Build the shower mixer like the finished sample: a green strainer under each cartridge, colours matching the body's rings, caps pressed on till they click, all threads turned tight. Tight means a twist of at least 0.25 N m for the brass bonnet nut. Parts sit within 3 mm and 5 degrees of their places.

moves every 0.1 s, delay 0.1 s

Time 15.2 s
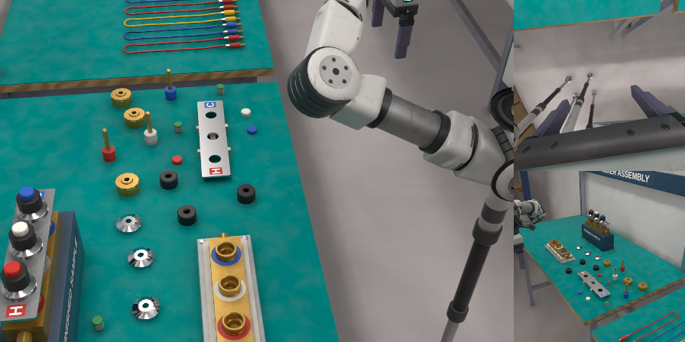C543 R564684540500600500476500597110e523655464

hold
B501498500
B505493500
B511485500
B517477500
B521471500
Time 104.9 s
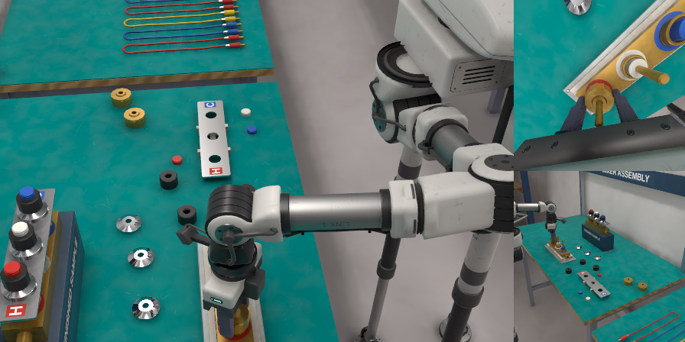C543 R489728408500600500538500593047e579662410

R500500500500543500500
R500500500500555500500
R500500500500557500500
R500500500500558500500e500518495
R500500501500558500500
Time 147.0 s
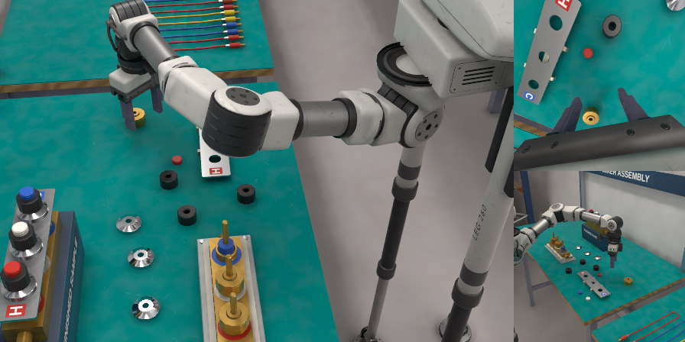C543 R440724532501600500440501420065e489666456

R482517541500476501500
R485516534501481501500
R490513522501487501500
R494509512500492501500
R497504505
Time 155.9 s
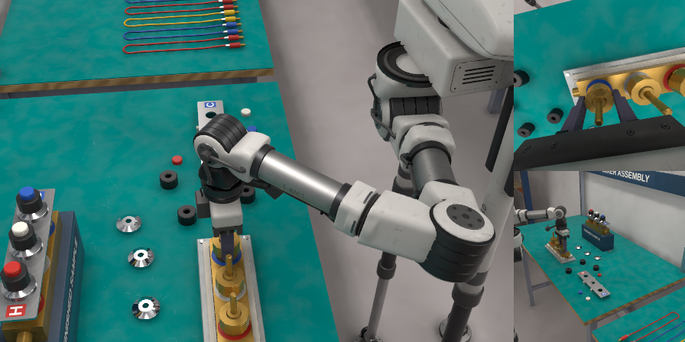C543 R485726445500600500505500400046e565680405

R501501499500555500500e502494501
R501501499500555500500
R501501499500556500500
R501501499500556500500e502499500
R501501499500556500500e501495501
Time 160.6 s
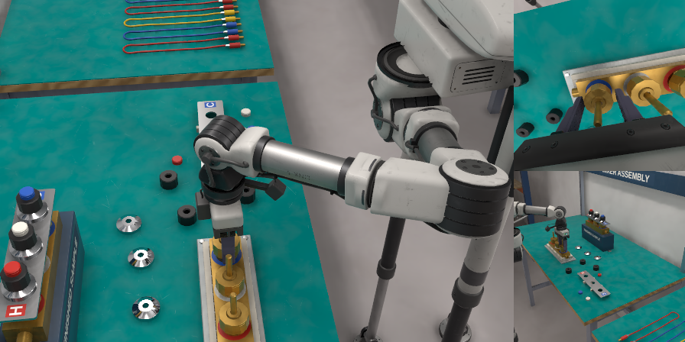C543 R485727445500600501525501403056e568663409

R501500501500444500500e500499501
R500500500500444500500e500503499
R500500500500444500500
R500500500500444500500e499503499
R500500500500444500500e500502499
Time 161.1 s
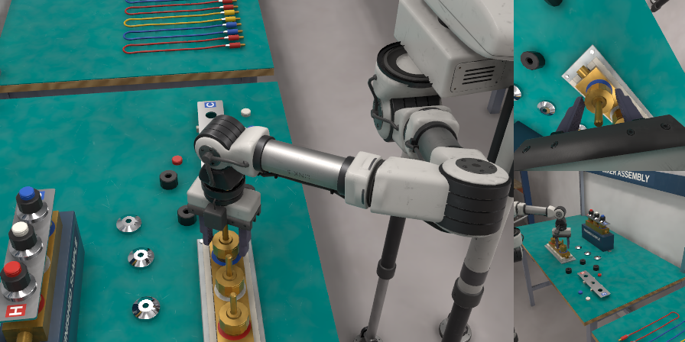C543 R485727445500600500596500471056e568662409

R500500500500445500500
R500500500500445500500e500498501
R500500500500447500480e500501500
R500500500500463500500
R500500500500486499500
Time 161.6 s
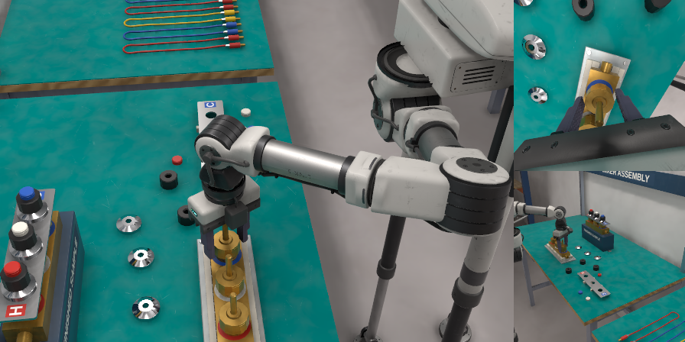C543 R485727445500600500578500563056e568662409

R500500500500517500500
R499500500500542500500
R500500500500555500500e499521493
R500500500501557500500
R500501500501557500500
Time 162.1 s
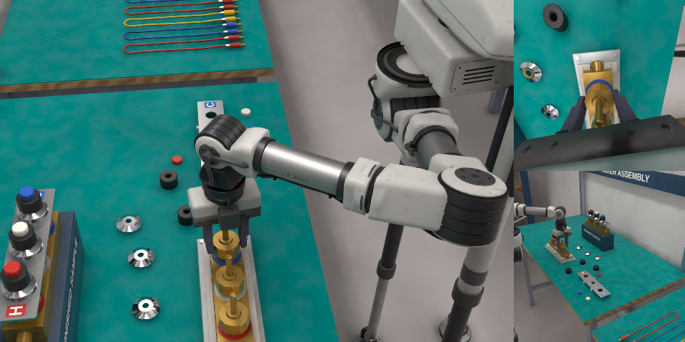C543 R485727445500600500599500514047e568666408

R500501500500556500500
R500501500500556500500
R500501500500557500500e497520496
R501501500500557500500
R501501500500556500500
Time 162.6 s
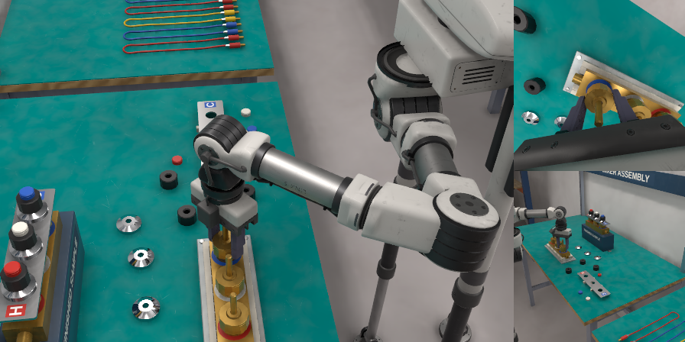C543 R485727445500600500563500422047e566675406

R501501500500556500500
R501501500500557500500
R501501500500557500500e500501500
R501501499500557500500
R501501499500556500500
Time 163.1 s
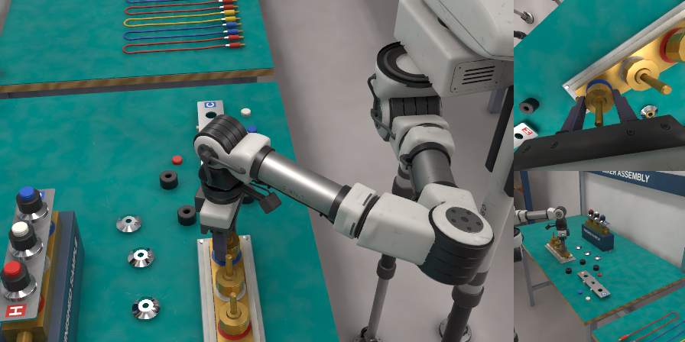C543 R485727445500600500465500406047e565681405

R501501499500556499500e500505499
R501501499500557499500e501492501
R501501499500557500500
R501501499500556500500
R501501499500556499500e502495500
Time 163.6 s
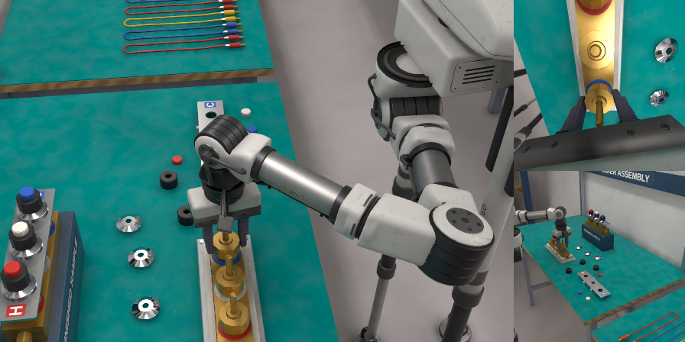C543 R485727446500600500402500482047e565682405

R500501499500557500500e502491501
R500501498500557500500
R500501498500556500500e500507499
R500501499500556500500e500496501
R500501499500556500500
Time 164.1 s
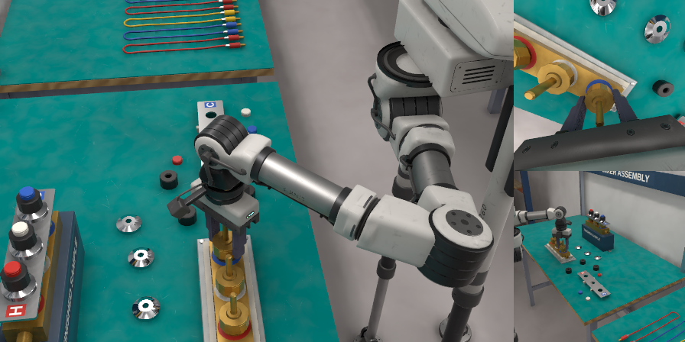C543 R485727445500600501434500575047e565682405

R500501499500557500500
R500501499500557500500
R500501499500553500510
R500501499500536500509
R500501500500518500500
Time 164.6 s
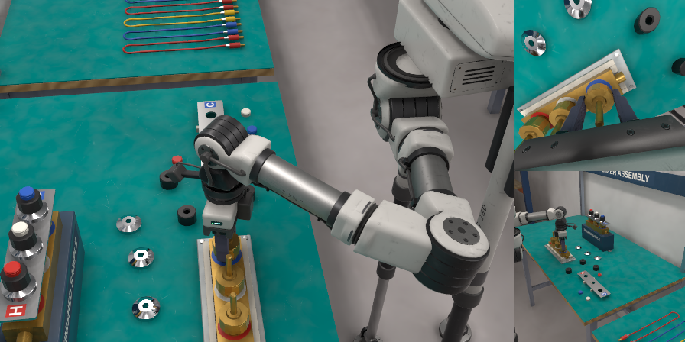C543 R485727445500600500525500597047e564685404

hold
hold
R499500500500500500500
hold
R500500500
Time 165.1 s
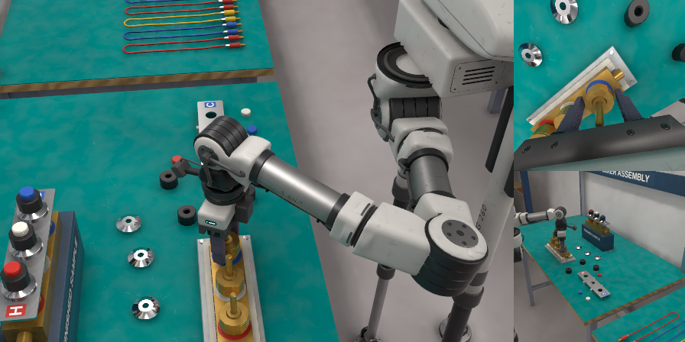C543 R485727445500600500534500594056e564687404

hold
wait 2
R500500500500477500500
R500500500500454500500
R500500500500444500500
R500500500500444500500
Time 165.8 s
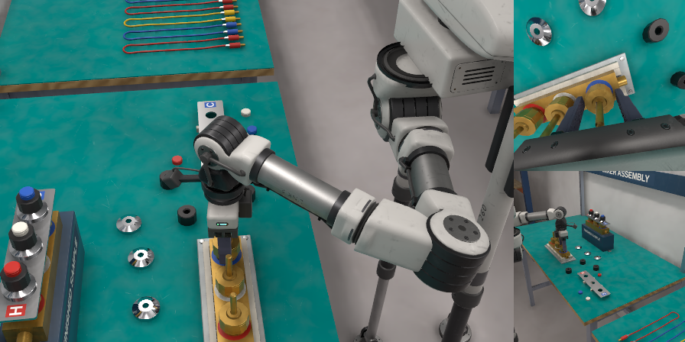C543 R485727445500600500493500600056e564684404

R500500499500444500500
R500499500500444500500e505482502
R500499500500443500500
R500500500500443500500
R500500500500444500500
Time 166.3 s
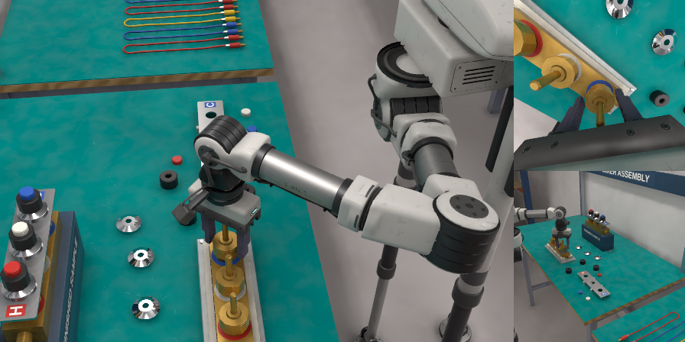C543 R485727445500600500411500545056e566676406

R500500500500444500500
R500500500500443500500
R500500500500443500500
R500500500500444500500
R500500500500444500500
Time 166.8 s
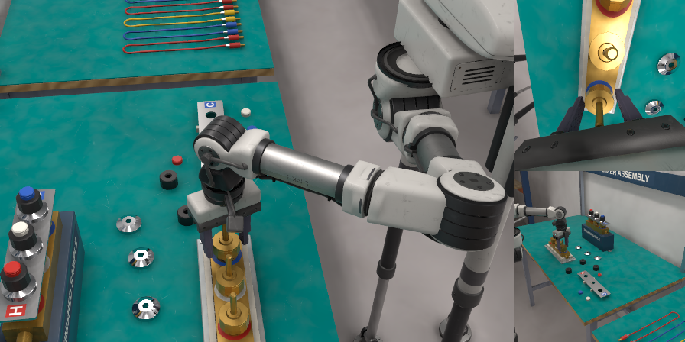C543 R485727445500600500416501446056e567667408

R500499500500444500500e501490503
R500500500500443500500e501497501
R500500500500443500500e500498501
R500500500500444500500e500503499
R500500500499444500500
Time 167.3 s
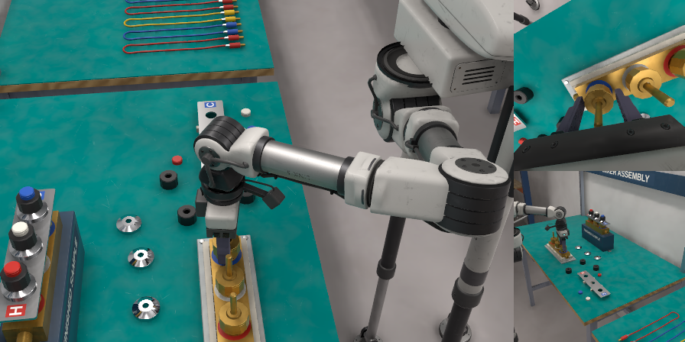C543 R485727445500600501503501400056e568662409

R500501500500444500500e499504499
R500500500500443500500e501503499
R500500500500443500500e500504499
R500500500500443500500e499499501
R500500500500444500500e499498501
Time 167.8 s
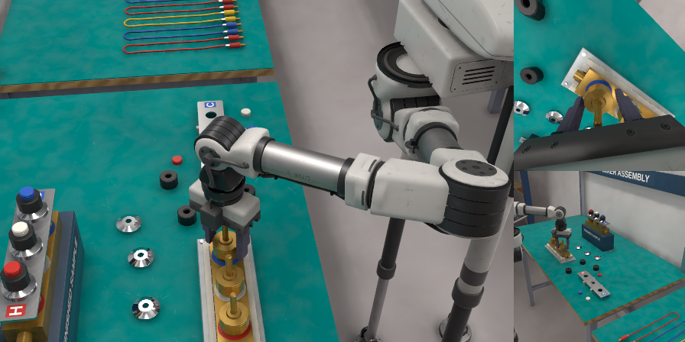C543 R485727445500600501587500451056e568663409

R500500500500444500500e499503499
R500500500500444500500
R500500500500443500500e500488505
R500499500500446499480
R500499500500464500500
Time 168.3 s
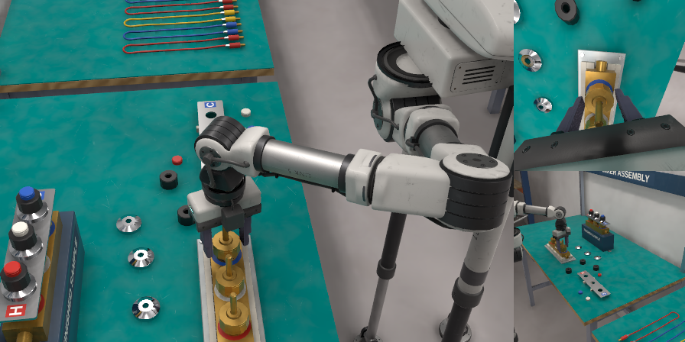C543 R485727445500600501587500549056e568661410

hold
R500501500500517500500
R500501500500542500500
R500501500500554500500e498522492
R500501500500557500500
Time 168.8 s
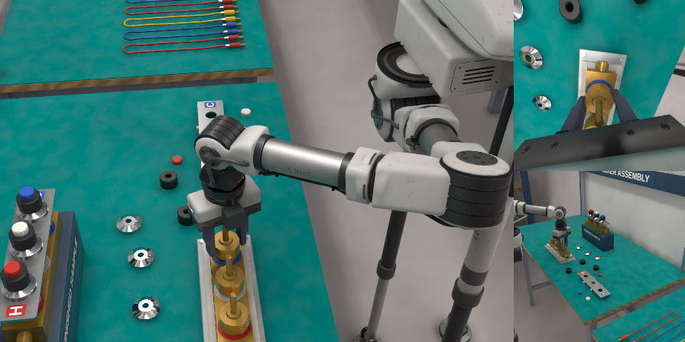C543 R485727445500600501594500535046e568660410

R500501500500558500500
R500501500500558500500
R500501500500557500500
R500501500500557500500e497521495
R501501500500557500500
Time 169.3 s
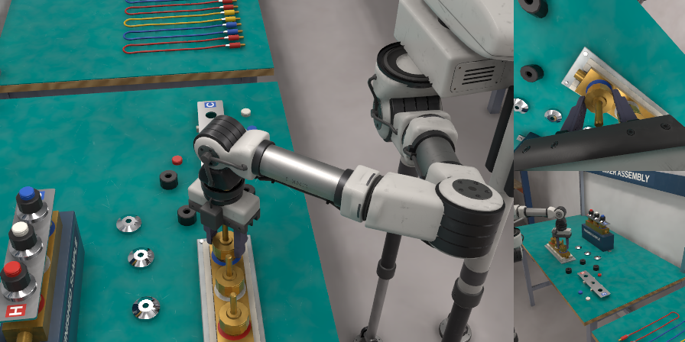C543 R485727445500600500577500437046e567670407

R501501500500556500500
R501501500500556500500
R501501500500557500500
R501501500501557500500
R501501499500557499500
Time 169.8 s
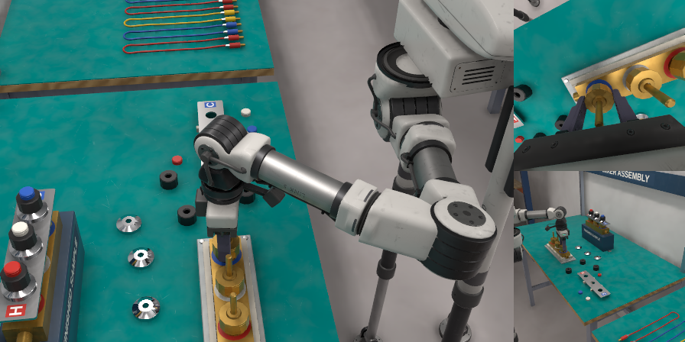C543 R485727445500600500485500401046e565679405

R501501499500556499500e499500500
R501501499500556500500
R501501499501557500500
R501501499500557499500e500505499
R501501499500556499500e501492501
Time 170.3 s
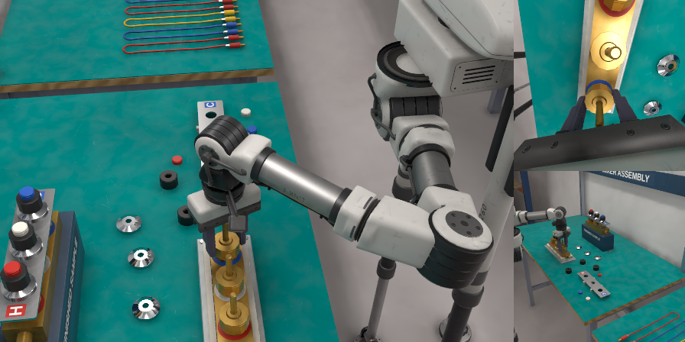C543 R485727445500600501407500462046e565683405

R500501499500556500500
R500501499500557500500
R500501499500557500500e500499500
R500501499500556500500e502491501
R500501499500556500500
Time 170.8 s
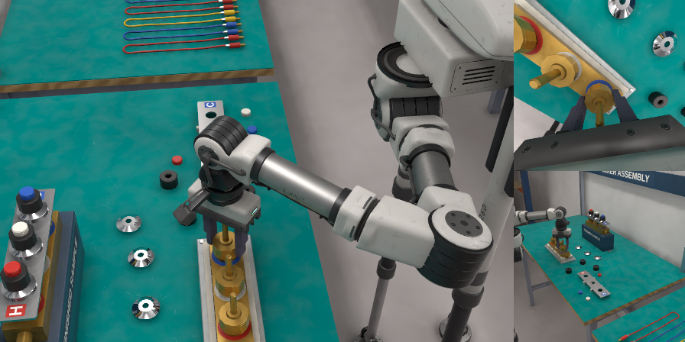C543 R485727445500600501420500560046e565682405

R500501499500557500500
R500501499500557500500e502496500
R500501499500556500500
R500501499500553500510
R500501499500537500500
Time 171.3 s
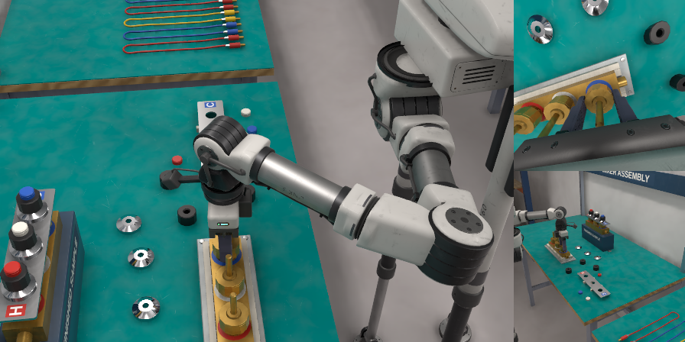C543 R485727445501600500509500600046e565681405

R500501500500518500500
R500501500500506500500
hold
hold
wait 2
R500500500500477500500e502491501
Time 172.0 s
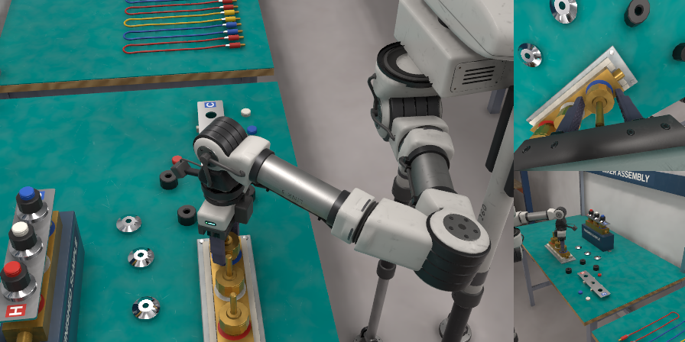C543 R485728445501600500534500594056e564684404

R500500500500454500500
R500499500500444500500
R500500500500444500500
R500500500500444500500
R500500500500443500500
